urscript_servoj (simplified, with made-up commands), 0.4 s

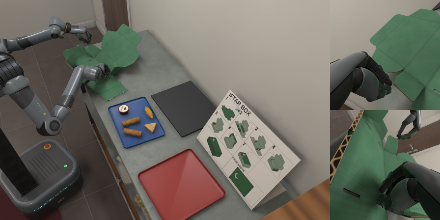R joints -1 31 -16 119 38 -50 -43, 561 -179 19, 52 -5 -85, 45 87 23, 2, tips 18 42 120, 25 61 124, 6 60 124, -14 59 121. L joints 25 32 -30 106 26 -53 17, 649 99 95, 31 -14 -94, -82 46 -34, 0, tips 16 -41 123, 24 -52 125, 6 -50 124, -13 -52 121. Torso joints 634. Base. Camera -158 -1345 1128, 50 47 -73, 69 -73 0
right: servoj([-0.0110, 0.5368, -0.2846, 2.0784, 0.6668, -0.8738, -0.7430])
right: rq_move(250)
right: set_thumb([0.018, 0.042, 0.120])
right: set_index([0.025, 0.061, 0.124])
right: set_middle([0.006, 0.060, 0.124])
right: set_ring([-0.014, 0.059, 0.121])
left: servoj([0.4318, 0.5579, -0.5162, 1.8562, 0.4502, -0.9287, 0.2893])
left: rq_move(255)
left: set_thumb([0.016, -0.041, 0.123])
left: set_index([0.024, -0.052, 0.125])
left: set_middle([0.006, -0.050, 0.124])
left: set_ring([-0.013, -0.052, 0.121])
set_torso([0.634])
set_base([0.000, 0.000, 0.0000])

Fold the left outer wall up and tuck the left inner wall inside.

right: servoj([-0.0118, 0.5417, -0.2932, 2.0523, 0.6688, -0.8817, -0.7527])
right: rq_move(255)
right: set_thumb([0.018, 0.043, 0.120])
right: set_index([0.024, 0.047, 0.119])
left: servoj([0.3742, 0.4473, -0.5375, 1.7700, 0.2624, -0.8725, 0.4073])
left: set_thumb([0.017, -0.043, 0.122])
left: set_index([0.024, -0.049, 0.124])
left: set_middle([0.006, -0.049, 0.124])
set_base([0.000, 0.000, -0.0001])
